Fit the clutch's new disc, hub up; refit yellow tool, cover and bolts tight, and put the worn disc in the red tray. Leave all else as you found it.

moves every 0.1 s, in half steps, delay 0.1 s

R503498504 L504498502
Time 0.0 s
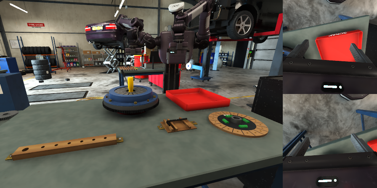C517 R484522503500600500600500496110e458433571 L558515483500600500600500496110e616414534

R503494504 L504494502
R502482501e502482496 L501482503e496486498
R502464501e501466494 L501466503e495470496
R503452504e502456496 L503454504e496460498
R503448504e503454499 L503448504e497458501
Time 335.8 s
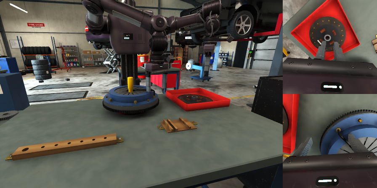C517 R517541418501600502424501435096e450441419 L586521436500600500456500410020e609439505

R556500545500486500500
R571502505502484501500
R533502463508456506500
R481502438515430511500
R448500442518446513500
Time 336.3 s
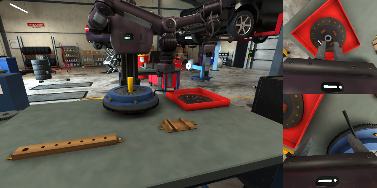C517 R527542419495600506453503412096e462442424 L587521436500600500456500410020e609439505

R439500466517478515500
R453498491510494511500
R471498504
R480494510
R481490511
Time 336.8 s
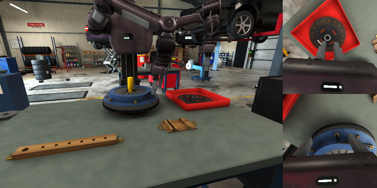C517 R517542415486598514462508408096e460440424 L586521436500600500456500410020e609439505

R485494508
R491498505
hold
hold
R491502514487512485500
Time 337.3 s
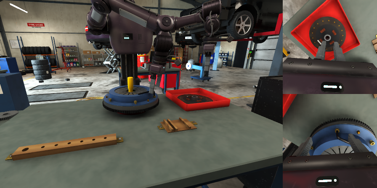C517 R515541416486598514462508408096e458440423 L586521436500600500456500410020e609439505

R486502524474520472500
R483498536482510478500
R486496538494496490460
R493500505498494499460
R498502468499498502460
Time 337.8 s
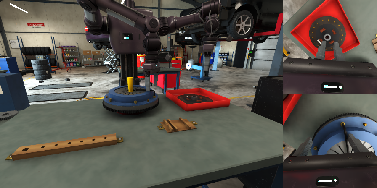C517 R512541422502600501458502409096e445438418 L586521436500600500456500410020e609439505

R497502450499500502500
R493502450497500501500
R494500471497500501460
R495498491498500499460
R497498501500500500460
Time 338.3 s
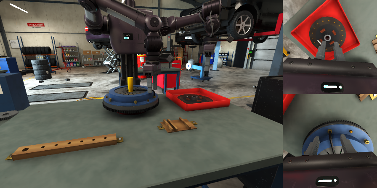C517 R512542411500600500458500409056e445439418 L586521436500600500456500410020e609439505

R499498502500500500460
R498498504500500500460
R496500503500500500467
hold
R497498501
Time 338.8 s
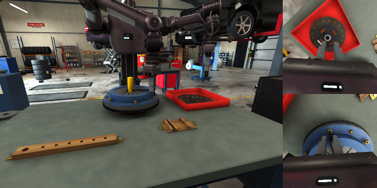C517 R512542412500600500458500409016e445439418 L586521436500600500456500410020e609439505

hold
hold
hold
R500500504500540500500
R503500508501578503500e512524499
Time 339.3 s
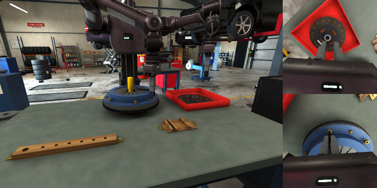C517 R512542412500600500447500415005e445440418 L586521436500600500456500410020e609439505

R505500507505592504500
R506500505505592503500
R506500505504592502500
R505500504501592498500e498510499
R505500503501594498500
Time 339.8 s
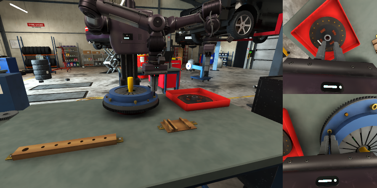C517 R514542413498600504402499479005e446446417 L586521436500600500456500410020e609440505

R505500503500588500500e503512499
R504500502500556500500
hold
hold
hold
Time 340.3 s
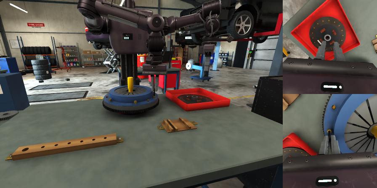C517 R515542413501600504404499527006e445447417 L586521436500600500456500410020e609439505

R499498502500484500500
R496498503500468500500
R496496503501476498500
R496490503e505490503
R497474501e503480504
